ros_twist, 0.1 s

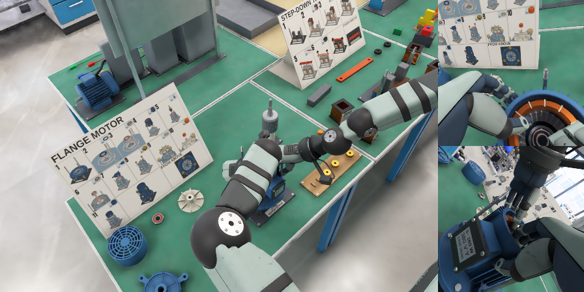R 532 -105 137, 25 17 -95, 73 61 30, 21, tips 16 24 104, 18 59 105, 3 58 105, -10 66 102. L 593 -42 143, 14 -50 -85, -77 -59 22, 27, tips 15 -17 104, 16 -57 105, 4 -56 105, -10 -50 101. Base. Camera 180 297 902, 53 -35 -77, -64 -76 -10

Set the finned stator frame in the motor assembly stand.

right_twist: {linear: {x: 0.003, y: -0.004, z: 0.005}, angular: {x: 0.00, y: 0.00, z: 0.00}}
right_gripper: {position: 0.022}
right_thumb: {thumb_x: 0.003, thumb_y: -0.015, thumb_z: 0.003}
right_index: {index_x: 0.000, index_y: 0.000, index_z: 0.000}
right_middle: {middle_x: 0.000, middle_y: 0.014, middle_z: 0.002}
right_ring: {ring_x: 0.000, ring_y: 0.000, ring_z: 0.000}
left_twist: {linear: {x: 0.004, y: -0.003, z: 0.006}, angular: {x: 0.00, y: 0.00, z: 0.00}}
left_gripper: {position: 0.027}
left_thumb: {thumb_x: 0.000, thumb_y: 0.000, thumb_z: 0.000}
left_index: {index_x: 0.000, index_y: 0.000, index_z: 0.000}
left_middle: {middle_x: 0.000, middle_y: 0.000, middle_z: 0.000}
left_ring: {ring_x: 0.000, ring_y: 0.000, ring_z: 0.000}
cmd_vel: {linear: {x: 0.000, y: 0.000}, angular: {z: 0.00}}
